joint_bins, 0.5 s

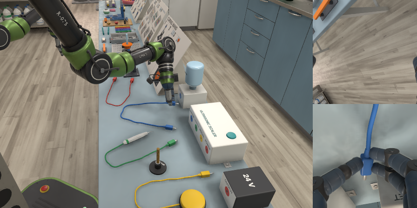R joints 18 17 72 -34 -113 -45, 497 -433 52, 6 -14 -99, 91 41 0, 8, tips 0 -11 142, 12 14 145, -12 15 146. L joints 2 19 86 -3 -111 -4, 648 245 150, 56 3 -83, -83 5 -56, 126, tips 0 75 145, 12 -74 147, -12 -74 147. Torso joints 663. Base. Camera -316 -743 664, 74 34 -58, 43 -90 1

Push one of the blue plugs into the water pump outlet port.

117 134 120 118 155 86 0 128 128 128 128 128 128 128 128 128 128 128 128 128 128 128 255 128 128 128 128 128 128 128 128 128 128 128 128 128
